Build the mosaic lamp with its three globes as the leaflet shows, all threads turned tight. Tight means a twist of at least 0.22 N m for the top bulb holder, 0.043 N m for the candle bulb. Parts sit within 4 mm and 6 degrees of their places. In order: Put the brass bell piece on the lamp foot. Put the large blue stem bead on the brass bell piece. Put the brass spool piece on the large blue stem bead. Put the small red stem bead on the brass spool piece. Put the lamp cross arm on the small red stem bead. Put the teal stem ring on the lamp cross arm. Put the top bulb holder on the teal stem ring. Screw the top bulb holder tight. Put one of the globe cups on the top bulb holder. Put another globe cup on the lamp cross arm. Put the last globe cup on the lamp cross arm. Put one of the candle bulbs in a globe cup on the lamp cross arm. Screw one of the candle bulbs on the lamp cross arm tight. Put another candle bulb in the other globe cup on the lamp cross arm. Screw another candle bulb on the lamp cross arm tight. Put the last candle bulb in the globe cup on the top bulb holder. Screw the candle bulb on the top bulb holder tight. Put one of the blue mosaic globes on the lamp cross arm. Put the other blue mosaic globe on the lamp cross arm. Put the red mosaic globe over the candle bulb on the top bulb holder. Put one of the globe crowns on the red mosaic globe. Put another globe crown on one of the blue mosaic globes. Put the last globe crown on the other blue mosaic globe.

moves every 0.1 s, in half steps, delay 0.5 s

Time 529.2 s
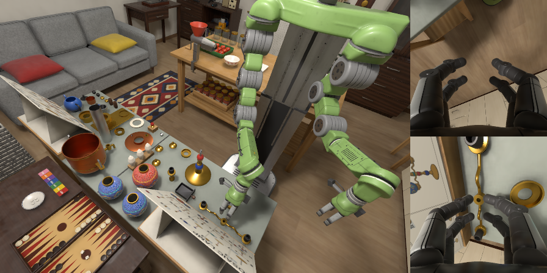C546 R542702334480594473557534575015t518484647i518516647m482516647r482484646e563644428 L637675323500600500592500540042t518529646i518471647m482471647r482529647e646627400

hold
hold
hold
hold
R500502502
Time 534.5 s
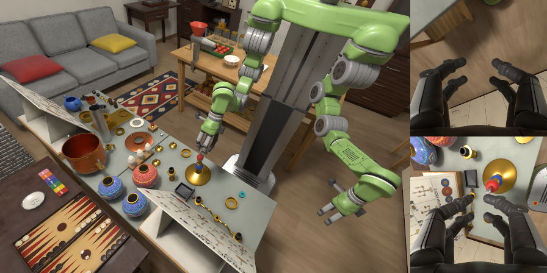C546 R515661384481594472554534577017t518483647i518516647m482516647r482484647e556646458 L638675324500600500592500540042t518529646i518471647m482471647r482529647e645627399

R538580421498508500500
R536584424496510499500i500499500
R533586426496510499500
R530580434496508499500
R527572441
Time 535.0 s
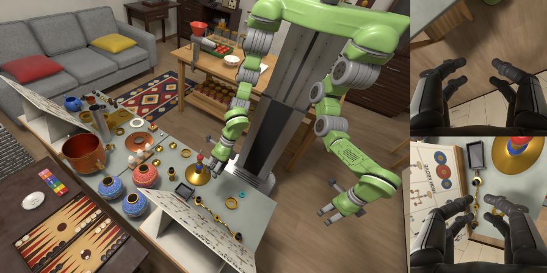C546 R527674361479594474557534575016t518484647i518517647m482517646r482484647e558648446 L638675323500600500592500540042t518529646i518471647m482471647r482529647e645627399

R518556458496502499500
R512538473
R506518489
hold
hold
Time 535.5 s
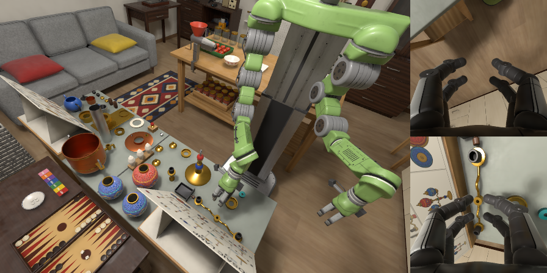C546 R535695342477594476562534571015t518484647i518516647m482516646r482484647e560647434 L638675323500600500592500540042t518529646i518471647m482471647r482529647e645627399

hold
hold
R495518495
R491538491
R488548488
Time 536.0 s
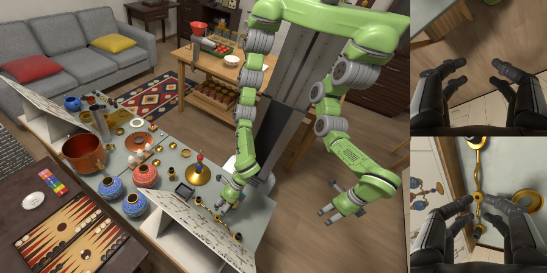C546 R538702336477594475563534570015t518484647i518516647m482516646r482484647e561644429 L638675323500600500592500540042t518529646i518471647m482471647r482529647e645627399

R487548490
R487542492
R491534495t500503500i500497500m500498500r500503500
R494518497t500505500i500495500m500495500r500505500
R498506502t500505500i500495500r500505500
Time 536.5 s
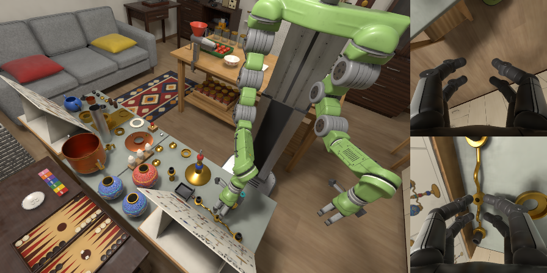C546 R537707335477594475563534570015t518484647i518516647m482516646r482484647e561644428 L638675323500600500592500540042t518529646i518471647m482471647r482529647e645627399

Rt500505500i500495500m500495500r500505500
Rt500505500i500495500m500495500r500505500
Rt500500499i500500499m500499500r500505500
R500500502t500504498i500493497m500494497r500506497
Rt500510495i500485493m500486493r500514493
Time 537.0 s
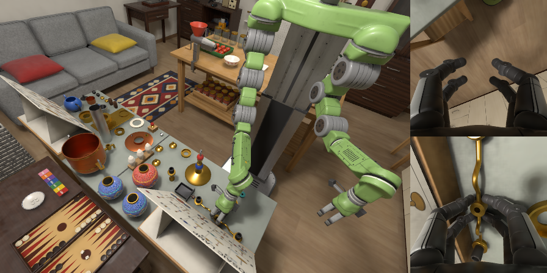C546 R534716332477594474563534570008t518488647i518513647m482513647r482487647e559641423 L638675323500600500592500540042t518529646i518471647m482471647r482529647e645627399

Rt500516493i500477489m500478489r500521489
Rt500516492i500476488m500477488r500522488
Ri500477488
R501496504m500478489
R507482507
R517466511
R524444518
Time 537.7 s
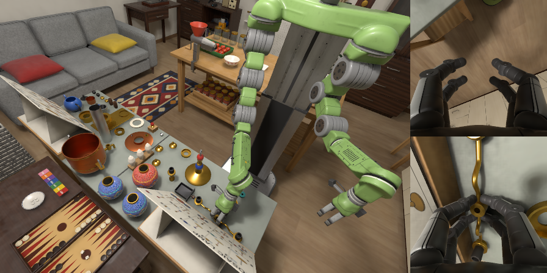C546 R534716332477594474563534570002t518491646i518509646m482509646r482491646e559641423 L638675323500600500592500540042t518529646i518471647m482471647r482529647e645627399

R524426530
R512410542
R496402554
R478400563502496500500
R466400568502494500500
R455404570502494500500
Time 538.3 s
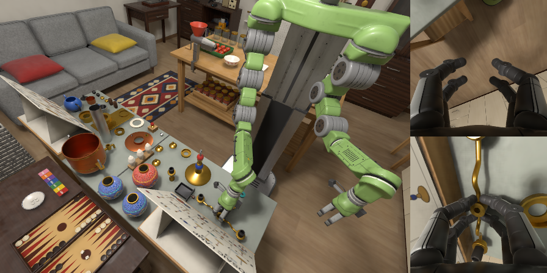C546 R537711334477594474563534570002t518491646i518509646m482509646r482491646e561644427 L638675323500600500592500540042t518529646i518471647m482471647r482529647e645627399

R449408573502494500500
R446416579502494500500
R443422584502494500500
R442430590502494500500
R443442597502494500500
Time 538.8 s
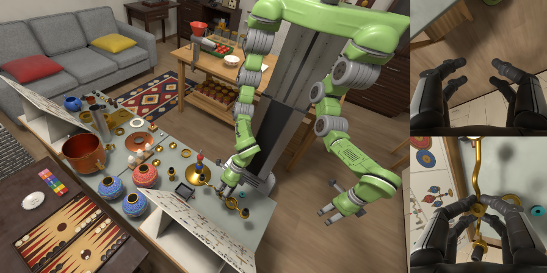C546 R535686348478594473561535571002t518491646i518509646m482509646r482491646e561648439 L638675323500600500592500540042t518529646i518471647m482471647r482529647e645627399

R449462598502494500500
R458482593502496500500
R471496574502498500500
R480504552
R490504527
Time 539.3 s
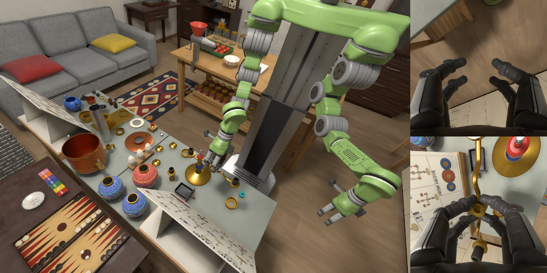C546 R521665369479594472557535575002t518491646i518509646m482509646r482491646e556647449 L638675323500600500592500540042t518529646i518471647m482471647r482529647e645627399

hold
hold
R502498502
hold
hold
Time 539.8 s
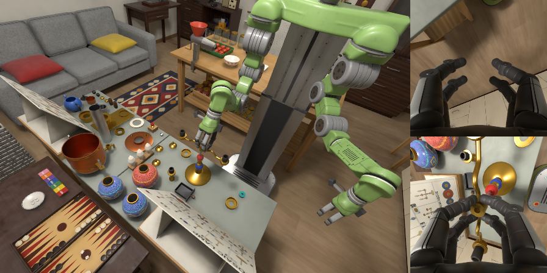C546 R512661389480594471554535577002t518491646i518509646m482509646r482491646e557647460 L638675324500600500592500540042t518529646i518471647m482471647r482529647e645627399

hold
R501498504
hold
hold
hold
R500508502500496500500
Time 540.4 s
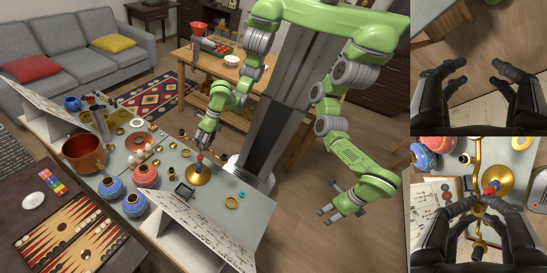C546 R511662390480594472554534577002t518491646i518509646m482509646r482491646e557647461 L638675324500600500592500540042t518529646i518471647m482471647r482529647e645627399

R500518502502494500500
R500522502
R500522500
R500528502
R502534502
R501530504
R500522502
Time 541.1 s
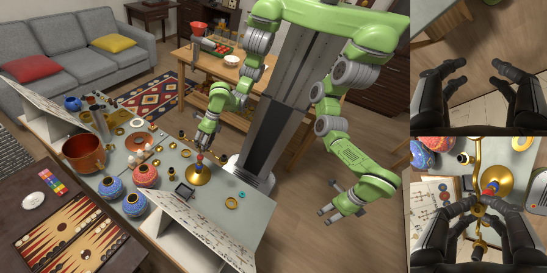C546 R511664390481594472552534578002t518491646i518509646m482509646r482491646e557648462 L638675323500600500592500540042t518529646i518471647m482471647r482529647e645627399

R500518502
R502516502
R502510502
hold
hold
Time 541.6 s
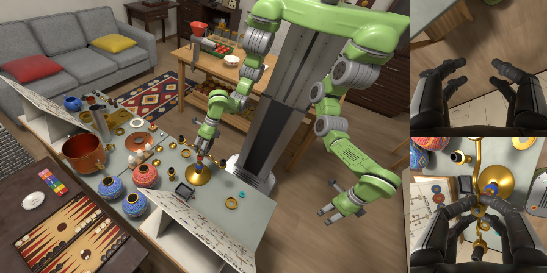C546 R511672390481594473552534578002t518491646i518509646m482509646r482491646e559651464 L638675323500600500592500540042t518529646i518471647m482471647r482529647e645627399

Rt500512495i500483492m500483492r500517492
Rt500504499i500494498m500494498r500506498
R499498504t500499500i500501500m500501500r500499500
R501496504i500500499m500500499r500500499
R503484507t500500499i500500499m500500499r500500499
R507468509t500499500i500501500m500501500r500499500
R511454506t500495500i500504500m500504500r500495500
R518448499500498500500t500489500i500510500m500511500r500489500
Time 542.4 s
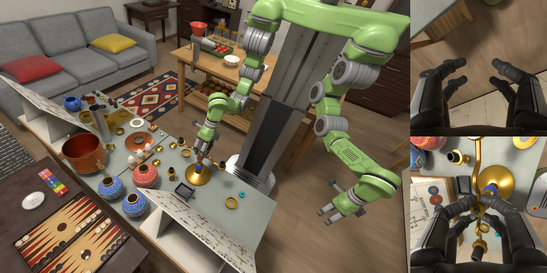C546 R511675390481594472552534578004t518490647i518510647m482510646r482490647e559652465 L638675324500600500592500540042t518529646i518471647m482471647r482529647e645627399

R532448487502492498500t500488500i500512500m500512500r500488500
R552454475505486497500
R577464461509478495500
R594476453511470494500
R603496449513464492500
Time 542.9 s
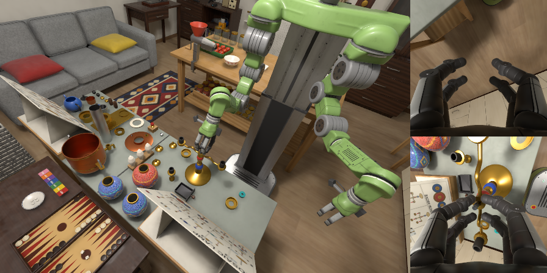C546 R513668391480594472552534578010t518486647i518513646m482513646r482487646e559651465 L638675324500600500592500540042t518529646i518471647m482471647r482529647e645627399

R603516449515460492500
R594540451517458494500
R583558458517458494500
R574578463517456494500
R566592465517458496500
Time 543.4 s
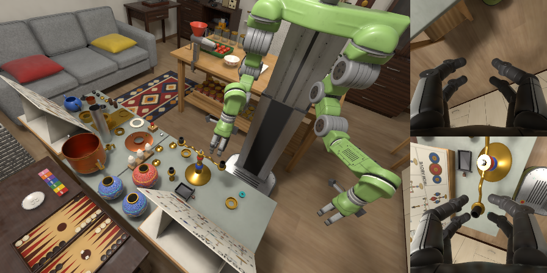C546 R531659382488596476537527589031t518476647i518524646m482524646r482477646e559643458 L638675323500600500592500540042t518529646i518471647m482471647r482529647e645627399

R559602468514460498500
R553604474512464500500
R544602478508474501500
R535592483504482501500
R524572489
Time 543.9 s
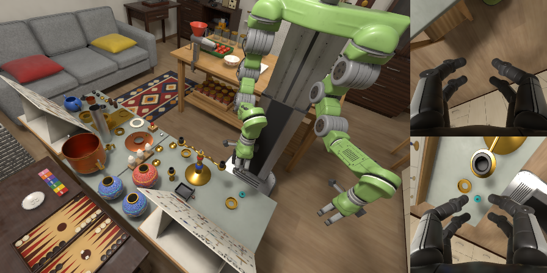C546 R556676370499600492499508600032t518476647i518524646m482524646r482477646e563642446 L638675323500600500592500540042t518529646i518471647m482471647r482529647e645627399

R513550494
R506526499
hold
hold
hold
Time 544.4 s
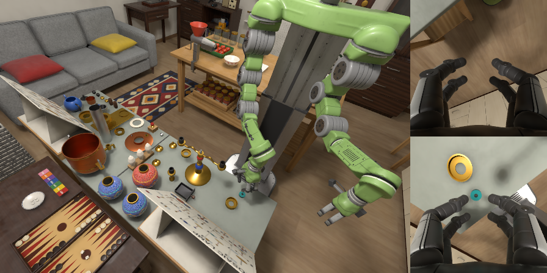C546 R566699364499600501477499597032t518476647i518524646m482524646r482477646e566646440 L638675323500600500592500540042t518529646i518471647m482471647r482529647e645627399

Re500476498
R498500502
hold
R498500502
R498498502
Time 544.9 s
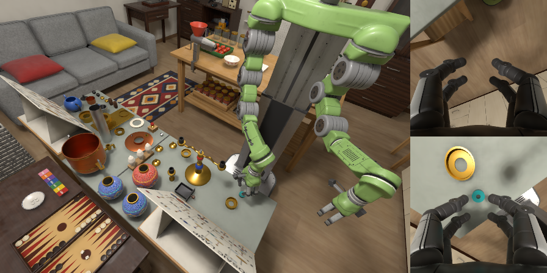C546 R568703364500600500478500597032t518476647i518524646m482524646r482477646e567647441 L638675323500600500592500540042t518529646i518471647m482471647r482529647e645627399

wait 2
R502518502
R502536502500498500500
R501548504
R502546502
R499542504
R500530502t500503500i500498500m500498500r500502500
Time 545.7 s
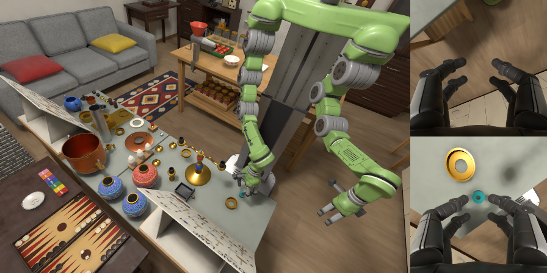C546 R567704363500600500478500597032t518476647i518524646m482524646r482477646e567648441 L638675323500600500592500540042t518529646i518471647m482471647r482529647e645627399

R500518502t500508500i500492500m500493500r500508500
R500506502t500512500i500488500m500489500r500511500
Rt500510500i500489500m500489500r500511500
Rt500505500i500495500m500496500r500505500
Rt500503500i500499500m500496500r500499500
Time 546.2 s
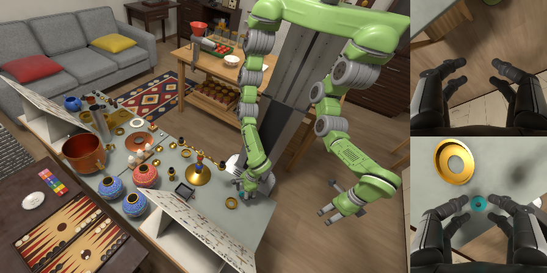C546 R567715363500600500477500597032t518476647i518524646m482524646r482477646e567649440 L638675323500600500592500540042t518529646i518471647m482471647r482529647e645627399

Rt500504498i500493497m500495498r500506497
Rt500509496i500486494m500487495r500514494
Rt500513494i500480491m500483492r500521491
Rt500508496i500487494m500486494r500516493
Rt500507497i500490496m500491496r500510496
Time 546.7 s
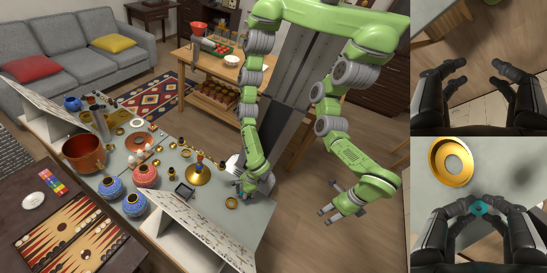C546 R568717363500600500477500597009t518488647i518514647m482513646r482487647e567649441 L638675323500600500592500540042t518529646i518471647m482471647r482529647e645627399

Rt499506498i500491497m500492497r500509497
hold
R500494502t499505498i500491497m500493497r500508497
R500484502t499504498i500492497m500493497
R502470500t499503499i500494498m500495498r500506498
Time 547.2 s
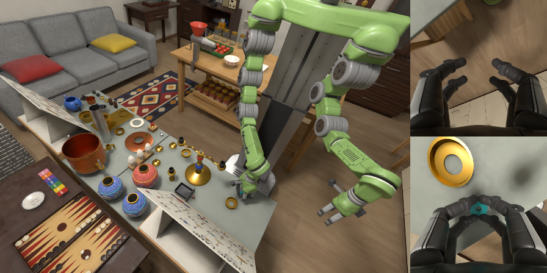C546 R567717363500600500477500597000t519493645i518508644m482508644r482492644e567649441 L638675323500600500592500540042t518529646i518471647m482471647r482529647e645627399

R503456496500504498500t499502499i500496499m500497499r500504499
R503436492500508500500t499502499m500498499r500503499
R504412486500512500500t499501499i500497499m500498499r500503499
R505394482502516500500
R503384480502520500500
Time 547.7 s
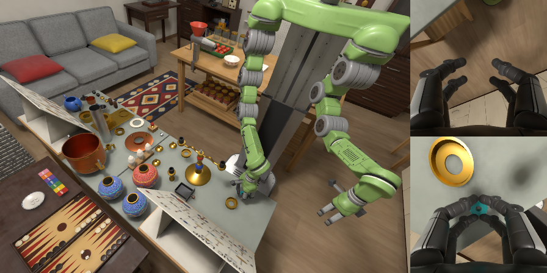C546 R567716363500600500477500597000t519493645i518508645m482509645r482492645e567649441 L638675323500600500592500540042t518529646i518471647m482471647r482529647e645627399

R503380478502522500500m500497499
R504378476500522500500t500504499i500494498m500495498r500505498
R506382477500520500500r500506498
R505392479502516500500
R505410482502512500500t499503499i500495498m500496499r500505498
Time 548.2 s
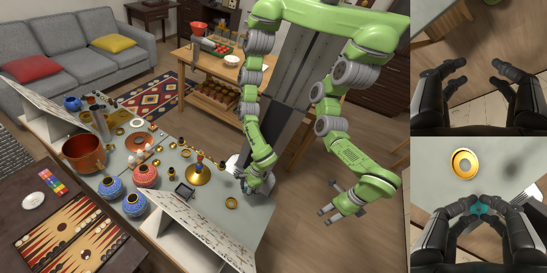C546 R568697361500600500485500599001t519491646i518509646m482509645r482491646e567645437 L638675323500600500592500540042t518529646i518471647m482471647r482529647e645627399

R504434488500508500500t499501499i500496499m500497499r500503499
R503460494i500498499m500499499r500502499
Rt499500500m500499500r500501500e502456500
Ri500499500
R500498502i500497499r500503499
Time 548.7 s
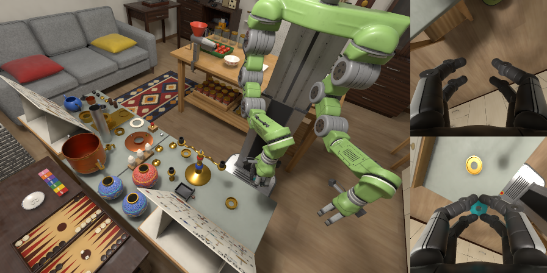C546 R570668354500600500503500600000t519492646i518509646m482509645r482491646e568631427 L638675323500600500592500540042t518529646i518471647m482471647r482529647e645627399

Ri500498499r500503499
Ri500499500m500499500r500501500 B500497500
Rt499500500m500500499 B500489500
Rm500501500 B500477500
R493498509500502498500r500501500 B500465501
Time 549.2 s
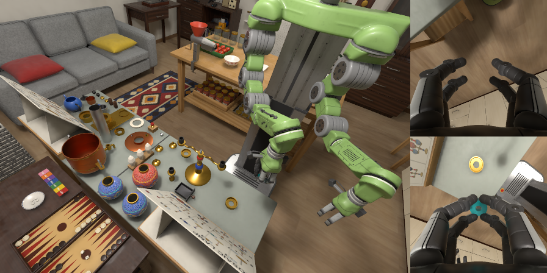C546 R570658352500600500506500600002t519491646i518509646m482510646r482490646e568624424 L638675323500600500592500540042t518529646i518471647m482471647r482529647e645627399

B500454501
R493498509 B500445501
Ri500499500 B500438501
B501434501
B501432501
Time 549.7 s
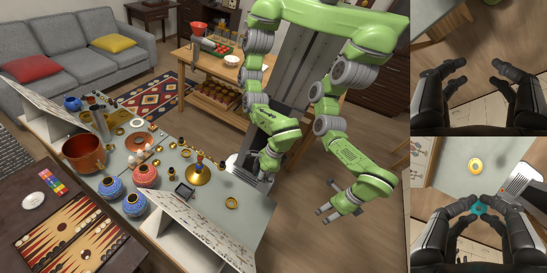C546 R568658354499600500506500600002t519491646i518509646m482510646r482490646e564624427 L636676325499600500592501540042t518529646i518471647m482471647r482529647e642627402

B500433502
B500435502
B500440501
B500447501
B500456501
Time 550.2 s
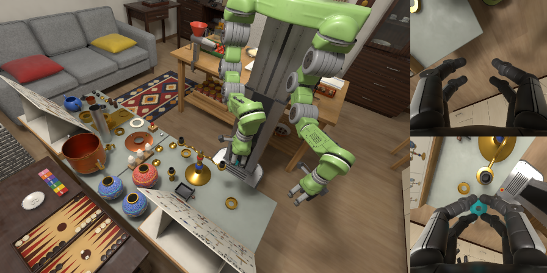C546 R543658371500600500507500600002t519491646i518509647m482510646r482490646e541623443 L611675343500600500592500540042t518529646i518471647m482471647r482529647e618627418

B500467500
B500479500
hold
hold
hold
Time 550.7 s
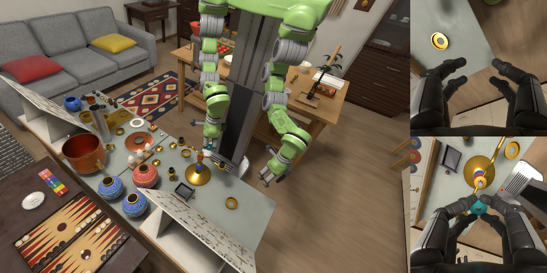C546 R517658390501600500506500600002t519491646i518509647m482510646r482490646e515623461 L585675362500600500591500541042t518529646i518471647m482471647r482529647e592627437

hold
hold
hold
R497504495
R500512484500502500500e501500482
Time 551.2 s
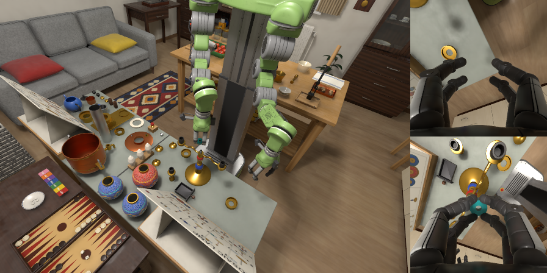C546 R510658395500600500506500600002t519491646i518509647m482510646r482490646e507623467 L578675367500600500591500541042t518529646i518471647m482471647r482529647e584627442

R505518479500514500500e500500486
R504518484498526500500e501504492
R501510492498520500500e500506498
R498502502498508500500e500504500
Re500502500
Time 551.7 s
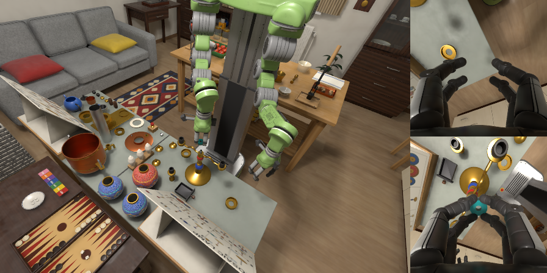C546 R509659394500600500506500600002t519491646i518509647m482510646r482490646e507624466 L578675367500600500591500541042t518529646i518471647m482471647r482529647e584627442

hold
hold
hold
R502498500
hold
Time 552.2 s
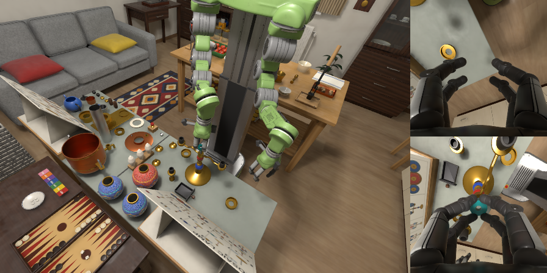C546 R510662390500600500519500598002t519491646i518509647m482510646r482490646e507624464 L578675367500600500591500541042t518529646i518471647m482471647r482529647e584628442

R502498502
hold
hold
hold
R504508503502500510500
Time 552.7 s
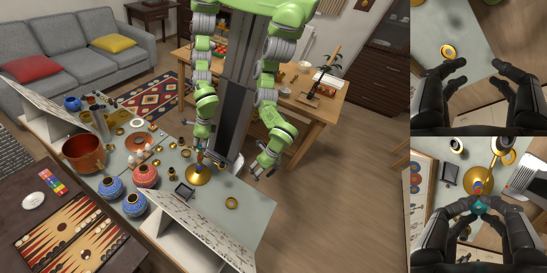C546 R510662390500600500519500598002t519491646i518509647m482510646r482490646e507624464 L578675367500600500591500541042t518529646i518471647m482471647r482529647e584628442

R508516501505500519500
R508520501504500517500e517494496
R502518500
R499520504
R497520504
R497518504
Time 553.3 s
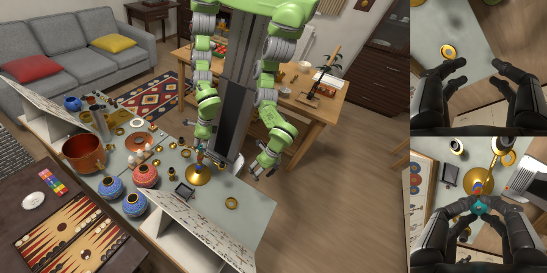C546 R511664390494600502519500598002t519491646i518509647m482510646r482490646e509624463 L578675367500600500591500541042t518529646i518471647m482471647r482529647e584628442

R500516502
hold
R500502502
hold
hold
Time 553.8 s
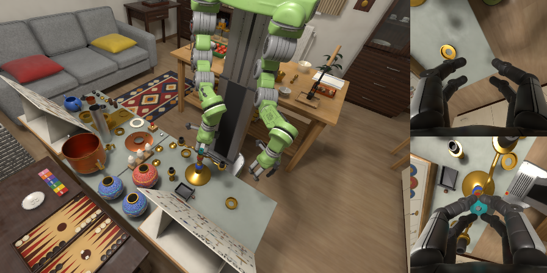C546 R511669390490600502519500598002t519491646i518509647m482511646r482490646e510625463 L578675367500600500591500541042t518529646i518471647m482471647r482529647e584627442

R499500504t500499500i500500499r500499500
Rt500496500i500503500m500503500r500497500
Rt500491500i500509500m500509500r500491500
R499498504t499497501i500503501m500503501r500497501
R499492504t499494500i500507500m500507501r500493501
R500484502t500491500i500510500m500510500r500490500
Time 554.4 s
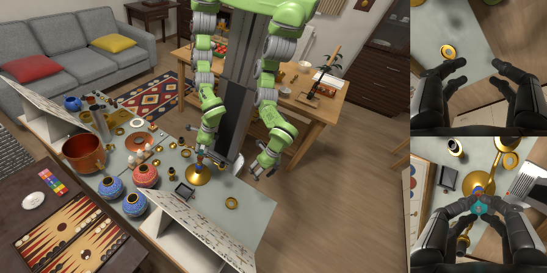C546 R511671390491600502519500598002t519491646i518509647m482510646r482490646e510626463 L578675367500600500591500541042t518529646i518471647m482471647r482529647e584627442

R500480502t500487500i500514500m500513500r500486500
R495480503t500490500
R483478506500498500500r500494500
R471472506500496498500
R455476501498492498500
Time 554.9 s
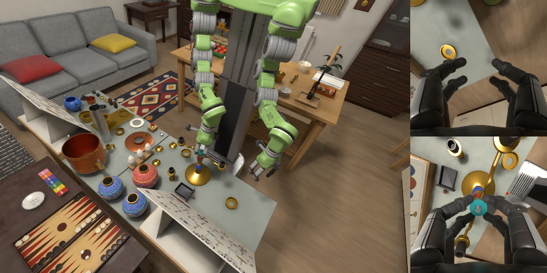C546 R511670390490600502519500598014t518484647i518515647m482516647r482485647e510626464 L578675367500600500591500541042t518529646i518471647m482471647r482529647e584627442

R440486493499484496500
R428508483501476494500
R421528476499468494500
R417552471499462492500
R421570472499460492500
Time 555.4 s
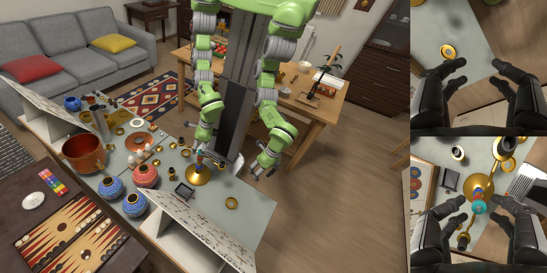C546 R507664390491600501517500599042t518471647i518529647m482528647r482471647e507623464 L578675367500600500591500541042t518529646i518471647m482471647r482529647e584627442

R434578480499468494500
R449576488497480495500
R467562493496490497500
R480544497
R492522501
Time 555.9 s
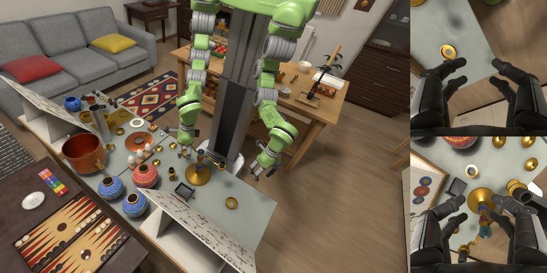C546 R490669385496600501494499600042t518471647i518529647m482529647r482471647e499623460 L578675367500600500591500541042t518529646i518471647m482471647r482529647e584627442

hold
R500498502
hold
R500502502
R499518504
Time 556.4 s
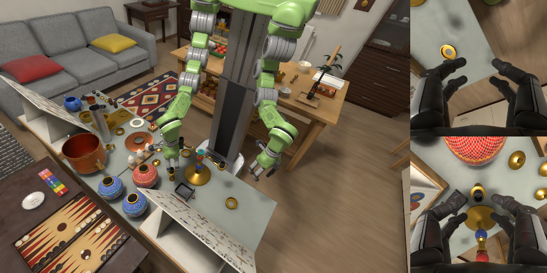C546 R478687381500600500477500597042t518471647i518529647m482529647r482471647e492625457 L578675367500600500591500541042t518529646i518471647m482471647r482529647e584627443

R499536504
R499550504
R498550502
R500544502
R500532502t500503500i500497500m500497500r500503500
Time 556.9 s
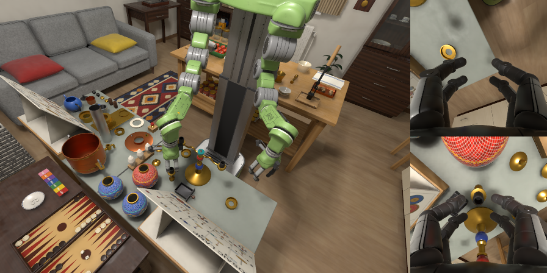C546 R478688381500600500477500597042t518471647i518529647m482529647r482471647e492625457 L578675367500600500591500541042t518529646i518471647m482471647r482529647e584627442

R499518504t500509500i500491500m500492500r500509500
R500506502t500512500i500488500m500488500r500512500
Rt500512500i500487500m500488500r500512500
Rt500503499i500495499m500496499r500505499
Rt500506497i500490496m500490496r500510496
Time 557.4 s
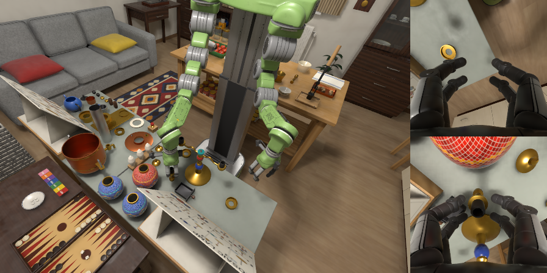C546 R478700381500600500477500597042t518471647i518529647m482529647r482471647e492627456 L578675367500600500591500541042t518529646i518471647m482471647r482529647e584627442

R499500504500498500500t500512494i500481491m500481491r500518491
Rt500515493i500478489m500478490r500522489
Rt500509496i500487494m500487495r500514494
Rr500513495
Ri500487495
